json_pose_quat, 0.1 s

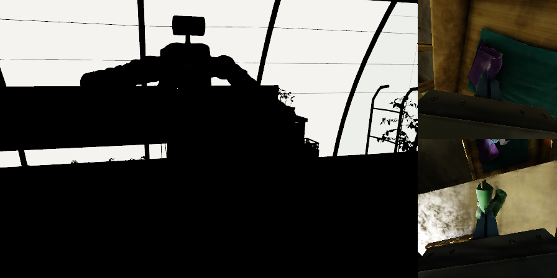R 759 -102 1098, 0 0 -100, 0 100 0, 2. L 530 -25 739, 2 -47 -88, -5 88 -47, 4. Base. Camera 2050 -315 1282, -95 22 -23, 22 97 1
{"right": {"position": [0.759, -0.102, 1.098], "rotation": [0.002, 0.002, 1.000, -0.002], "gripper": 0.002}, "left": {"position": [0.530, -0.025, 0.739], "rotation": [0.005, -0.026, 0.969, -0.245], "gripper": 0.004}, "base": [0.000, 0.000, 0.000]}

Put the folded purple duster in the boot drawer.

{"right": {"gripper": 0.000}, "left": {"position": [0.530, -0.014, 0.729], "rotation": [0.008, -0.025, 0.961, -0.275], "gripper": 0.001}}
